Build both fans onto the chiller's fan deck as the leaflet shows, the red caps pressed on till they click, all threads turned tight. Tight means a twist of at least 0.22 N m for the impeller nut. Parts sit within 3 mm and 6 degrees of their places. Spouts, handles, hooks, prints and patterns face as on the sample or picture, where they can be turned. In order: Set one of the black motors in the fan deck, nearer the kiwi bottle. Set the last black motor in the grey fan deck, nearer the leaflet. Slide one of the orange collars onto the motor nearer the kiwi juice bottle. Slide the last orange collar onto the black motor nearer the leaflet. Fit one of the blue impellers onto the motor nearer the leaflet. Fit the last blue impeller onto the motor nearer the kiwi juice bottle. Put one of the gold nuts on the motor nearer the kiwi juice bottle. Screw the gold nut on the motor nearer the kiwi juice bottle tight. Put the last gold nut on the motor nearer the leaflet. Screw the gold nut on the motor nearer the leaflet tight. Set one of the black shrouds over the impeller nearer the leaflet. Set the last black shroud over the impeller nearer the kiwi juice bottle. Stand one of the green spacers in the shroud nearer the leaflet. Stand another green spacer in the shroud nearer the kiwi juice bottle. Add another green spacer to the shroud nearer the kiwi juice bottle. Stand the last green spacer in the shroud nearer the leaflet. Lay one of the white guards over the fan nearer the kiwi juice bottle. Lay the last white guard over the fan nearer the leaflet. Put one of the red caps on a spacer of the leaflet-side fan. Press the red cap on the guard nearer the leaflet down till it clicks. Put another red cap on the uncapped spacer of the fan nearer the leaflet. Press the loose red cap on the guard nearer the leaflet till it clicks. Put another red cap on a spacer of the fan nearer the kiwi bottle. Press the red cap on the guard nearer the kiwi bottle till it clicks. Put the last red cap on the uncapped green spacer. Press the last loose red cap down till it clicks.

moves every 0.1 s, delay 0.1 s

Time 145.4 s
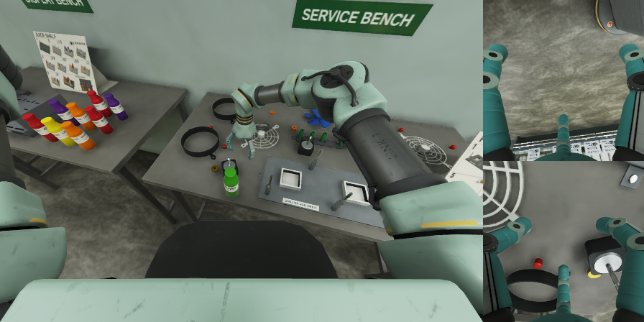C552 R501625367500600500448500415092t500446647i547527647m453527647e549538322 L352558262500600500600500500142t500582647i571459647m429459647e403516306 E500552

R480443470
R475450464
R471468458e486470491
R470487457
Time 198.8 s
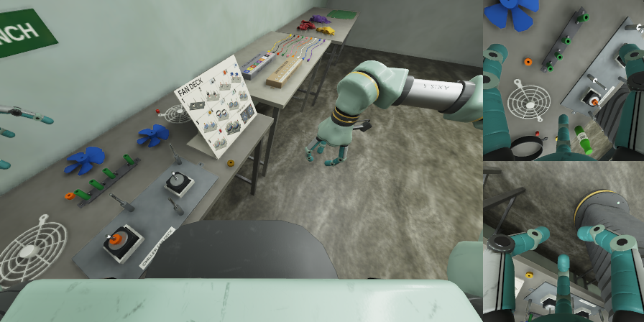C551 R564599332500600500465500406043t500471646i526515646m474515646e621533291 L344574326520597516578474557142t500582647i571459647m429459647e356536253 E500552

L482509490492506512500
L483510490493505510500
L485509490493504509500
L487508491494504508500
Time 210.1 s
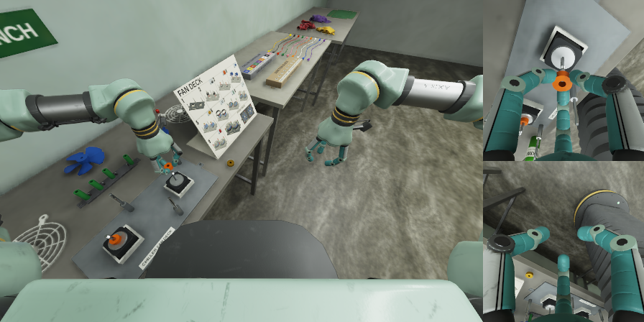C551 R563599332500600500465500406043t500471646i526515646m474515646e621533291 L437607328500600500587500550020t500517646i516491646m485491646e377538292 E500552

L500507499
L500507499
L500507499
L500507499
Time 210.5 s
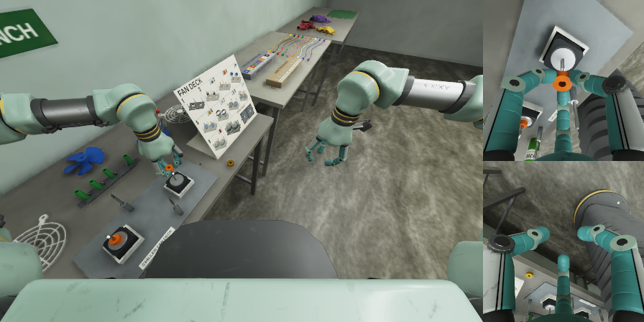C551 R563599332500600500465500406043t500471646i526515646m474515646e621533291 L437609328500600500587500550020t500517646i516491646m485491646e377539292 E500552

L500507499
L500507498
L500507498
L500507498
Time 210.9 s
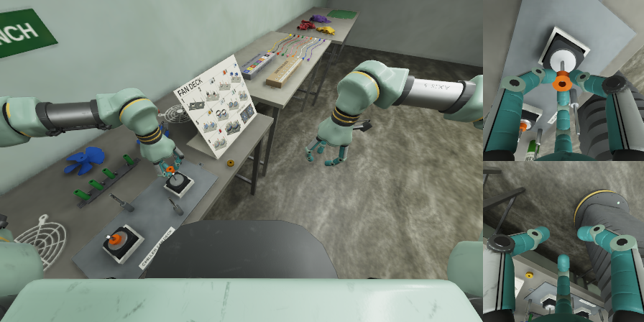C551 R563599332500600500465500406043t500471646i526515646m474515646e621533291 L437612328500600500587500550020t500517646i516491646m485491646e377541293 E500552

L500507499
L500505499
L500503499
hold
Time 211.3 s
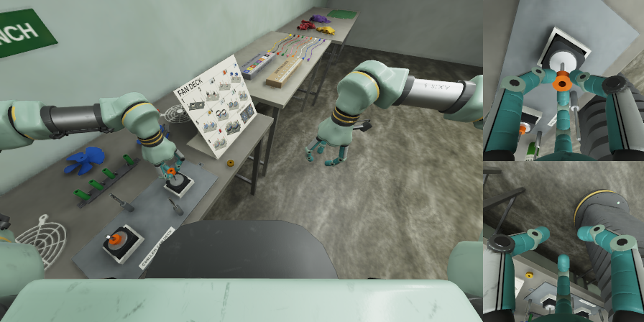C551 R563599332500600500465500406043t500471646i526515646m474515646e621533291 L437614328500600500587500550020t500517646i516491646m485491646e377542293 E500552

hold
hold
L500505499
L500512499i485506493
L500520499
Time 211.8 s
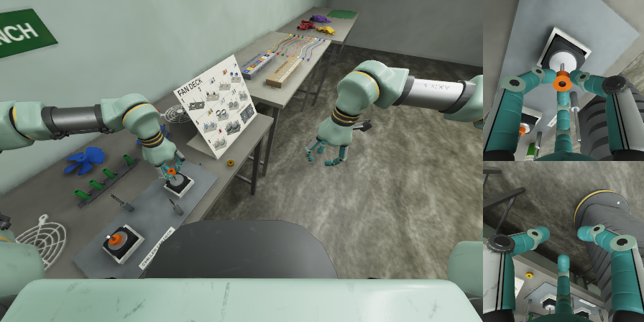C551 R563599332500600500465500406043t500471646i526515646m474515646e621533291 L437614328500600500587500550020t500517646i516491646m485491646e377542293 E500552

L500524499
L500522499
L500518499
L500512499
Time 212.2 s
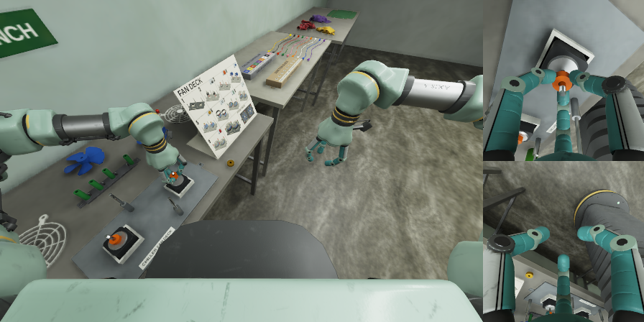C551 R563599332500600500465500406043t500471646i526515646m474515646e621533291 L437622328500600500587500550020t500517646i516490646m485491646e377547294 E500552

L500507499t500493497i489505495m510505495
L500504499t500498499i496502499m504502499
L500502499t500501500i501500500m499500500
Lt500502500i502499500m498499500
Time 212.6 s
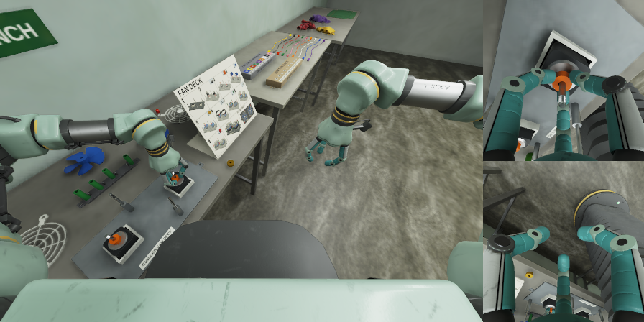C551 R563599332500600500465500406043t500471646i526515646m474515646e621533291 L437625328500600500587500550021t500517646i517490646m484490647e377548294 E500552

Lt500503500i503498500m498498500
L500500498t500504500i503498500m497498500
Lt500509500i508495500m491495500
Li510495500m490494500
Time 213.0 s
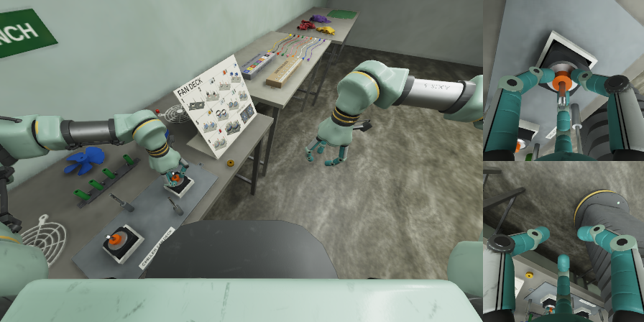C551 R563599332500600500465500406043t500471646i526515646m474515646e621533291 L437625328500600500587500550026t500521646i519488646m482489646e377548294 E500552

Lt500506500i510495500m490494500
L500498499
L500488499i500500501m499500500
L500475499t500507500i502499500m497499500
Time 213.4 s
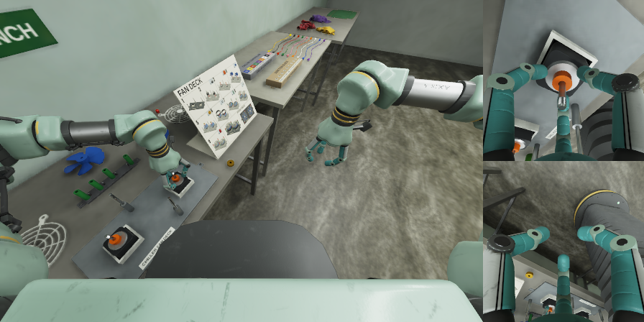C551 R563599332500600500465500406043t500471646i526515646m474515646e621533291 L437625328500600500587500550047t500529646i529483646m472483646e377548294 E500552

L500457499t500509500i504498500m495498500
L498444499
L488441498
L475446496
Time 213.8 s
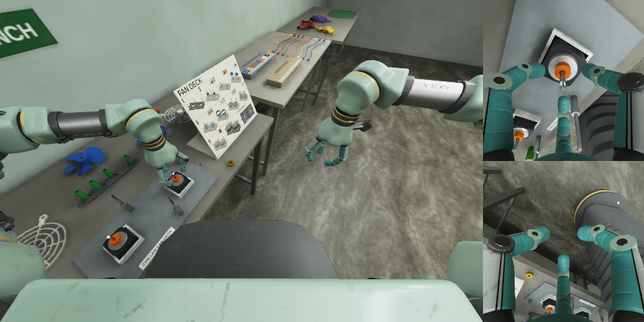C551 R563599331500600500465500406043t500471646i526515646m474515646e621533291 L436613328500600500587500550058t500537646i532482646m468482646e376540292 E500552

L457460494500498500500
L443474493500497500500
L433486492500496500500
L429493492500496500500
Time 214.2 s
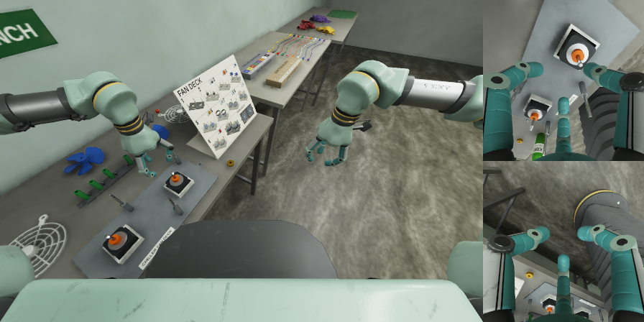C551 R563599332500600500465500406043t500471646i526515646m474515646e621533291 L424601327500600500586500552060t500538646i533481646m467481646e367536280 E500552

L427498492500496500500
L428501492500496500500
L428504492500495501500
L429506492500495501500
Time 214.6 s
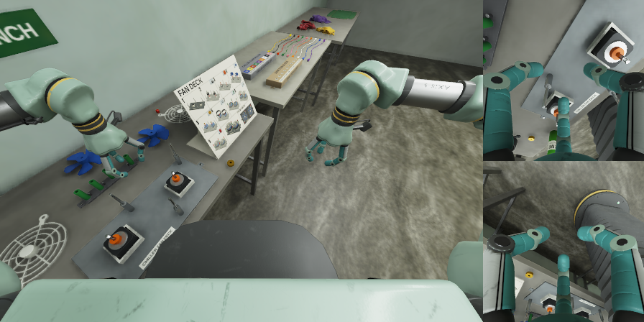C551 R564599332500600500465500406043t500471646i526515646m474515646e621534291 L402600325501600500583499555060t500538646i533481646m467481646e360539265 E500552

L429509492500495501500
L429511492500495501500
L430515492500495501500
L431519492500496501500
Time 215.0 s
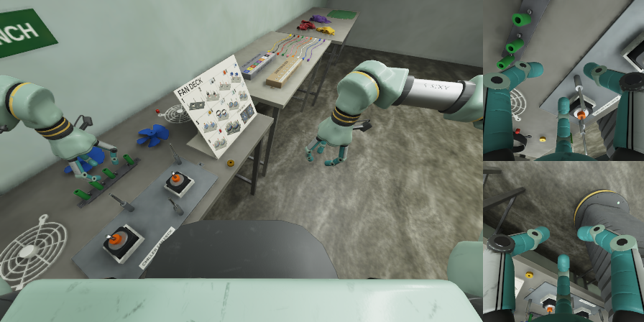C551 R564599332500600500465500406043t500471646i526515646m474515646e621534291 L382603323500600500581500559060t500538646i533481646m467481646e357541257 E500552

L434525492500496501500e497507487
L440530493500496501500e498506491
L454533494e499506498
L469531495500497501500e501505502
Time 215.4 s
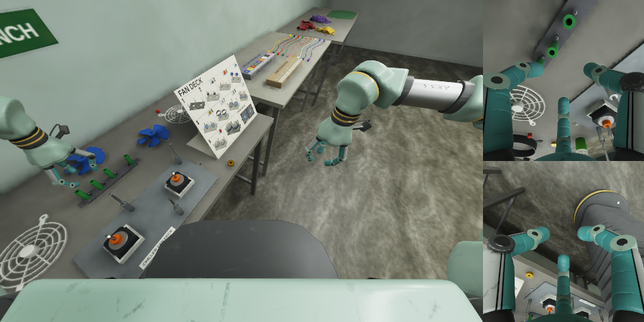C551 R564599332500600500465500406043t500471646i526515646m474515646e621534291 L360612321500600500577500563060t500538646i533481646m467481646e355545251 E500552

L484522497
hold
L499503499501500500500
hold
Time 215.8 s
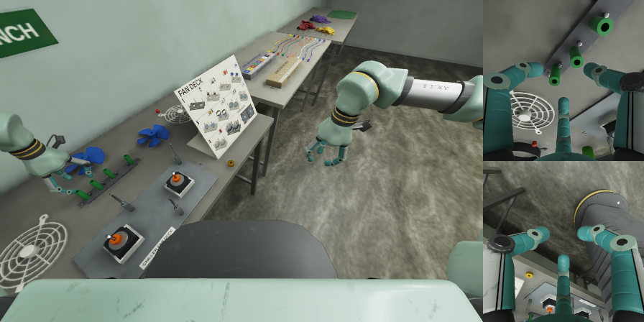C551 R564599332500600500465500406043t500471646i526515646m474515646e621534291 L354619320500600499576500565060t500538646i533481646m467481646e355546251 E500552

hold
hold
hold
hold
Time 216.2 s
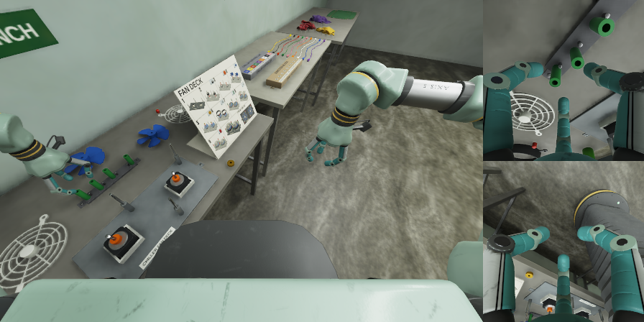C551 R564599332500600500465500406043t500471646i526515646m474515646e621534291 L353619320500600500576500565060t500538646i533481646m467481646e355546251 E500552

L502498499
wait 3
B500500499
B502502492
B505504478
B508507462
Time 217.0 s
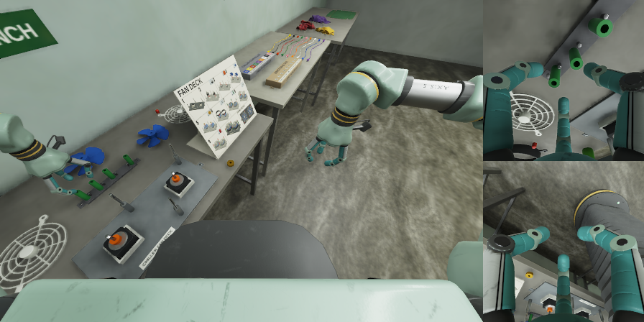C551 R564599332500600500465500406043t500471646i526515646m474515646e621534291 L353619321500600500576500565060t500538646i533481646m467481646e355546251 E500552

L501499501 B511510448
B514512438
B517513430
B517513426
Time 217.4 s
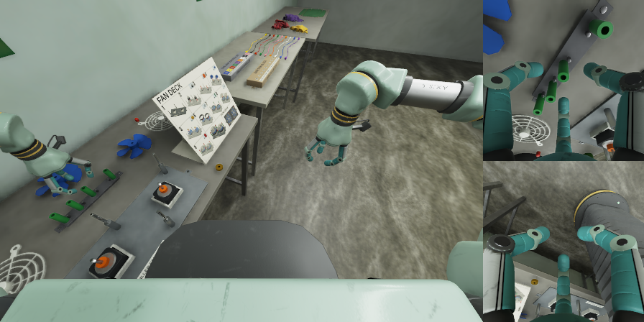C551 R564599332500600500465500406043t500471646i526515646m474515646e622534289 L354619321500600500576500565060t500538646i533481646m467481646e355546256 E500552

B517513426
B516513431
B514512439
B511509450
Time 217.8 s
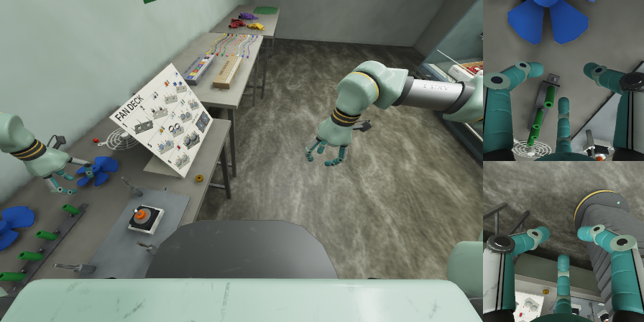C551 R564599332500600500465500406043t500471646i526515646m474515646e622534288 L354619320500600500576500565060t500538646i533481646m467481646e355546254 E500552

B508506464
B504504481
hold
hold
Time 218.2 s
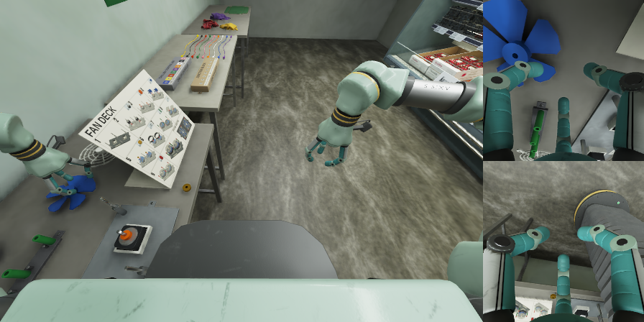C552 R564599331500600500465500406043t500471646i526515646m474515646e622534290 L354619320500600500576500565060t500538646i533481646m467481646e355546249 E500552

hold
hold
hold
L495498500
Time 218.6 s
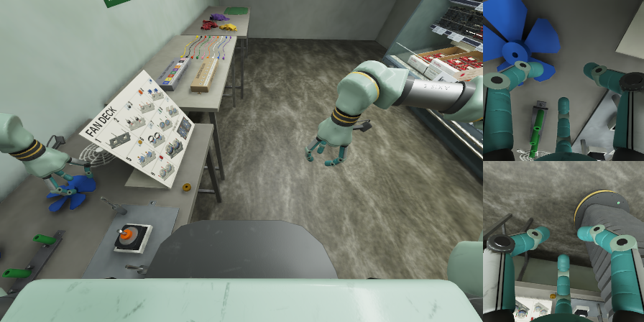C551 R564599332500600500465500406043t500471646i526515646m474515646e621534291 L354619321500600500576500565060t500538646i533481646m467481646e355546251 E500552

R501499499 L486498499500499500500
L471502498500496500500
L458506497500493500500
L449510498500491500500
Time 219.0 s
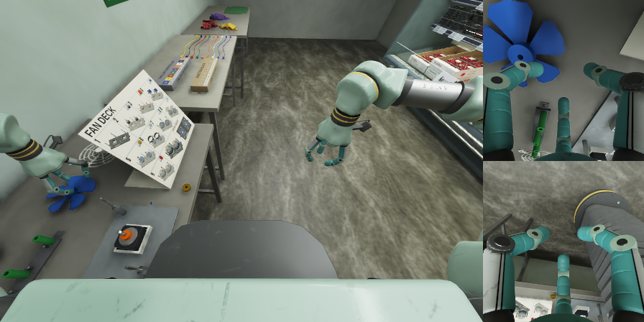C551 R564599332500600500465500406043t500471646i526515646m474515646e621534291 L348619320500600500575500566060t500538646i533481646m467481646e355546251 E500552

L445512499500490500500
L452510500500491501500
L462508499500493501500
L477503499
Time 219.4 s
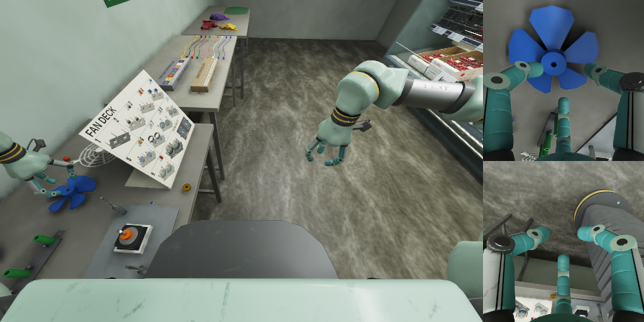C551 R564599332500600500465500406043t500471646i526515646m474515646e621534291 L334623321501600500569500573060t500538646i533481646m467481646e356547256 E500552

hold
hold
hold
hold
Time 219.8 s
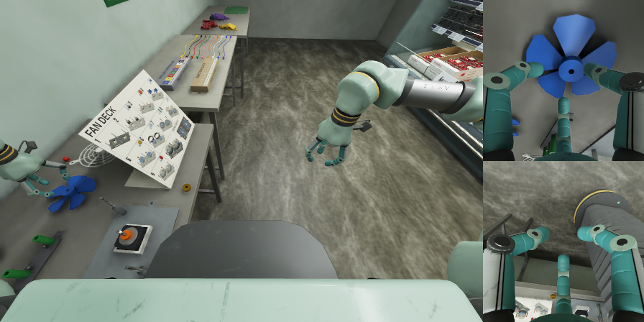C551 R564599332500600500465500406043t500471646i526515646m474515646e621534291 L328624320500600500566500575060t500538646i533481646m467481646e357548258 E500552

L501499499
L502499499
L506501498
L512505498
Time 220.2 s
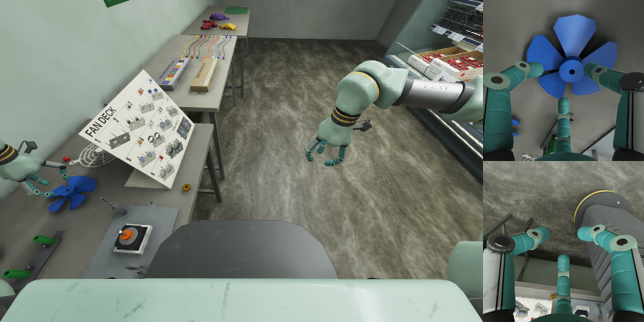C551 R564599332500600500465500406043t500471646i526515646m474515646e621534291 L328624320500600500566500575060t500538646i533481646m467481646e357548258 E500552

L513515498
L512526498t500497500i497502500m503501500
L508529498500499500500t500489500i490506500m510505500
L505527499
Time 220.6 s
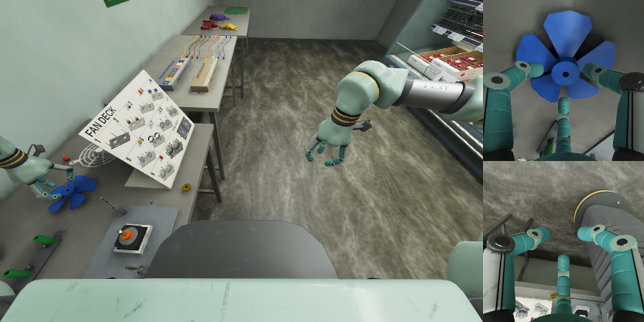C551 R564599332500600500465500406043t500471646i526515646m474515646e621534291 L331630320500600500566500575057t500536646i532482646m468482646e357549258 E500552

L503517499t500499500i499500500m501500500
Lt500496499i493504498m506504498
L501502498t500490497i487508495m513508495
Lt500482494i479512491m521513491
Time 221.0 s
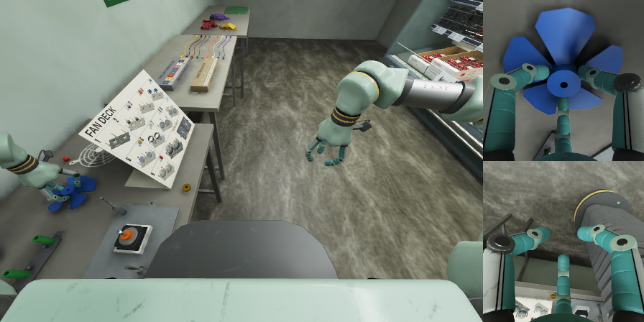C551 R564599332500600500465500406043t500471646i526515646m474515646e621534291 L332636320500600500566500575038t500528646i523487646m476486645e358551259 E500552

Li481511491
Lm518510492
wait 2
L505490498500501500500
L512481497500502500500
